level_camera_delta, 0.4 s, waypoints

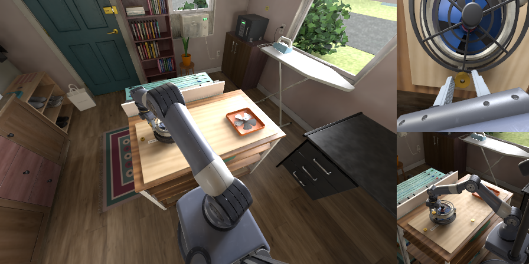R -297 634 561, 0 100 0, 73 0 -68, 39. Base. Head -22 52. Camera 796, 0 79 62, 100 0 0

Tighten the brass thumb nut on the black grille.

R500500500500406500500 E501499
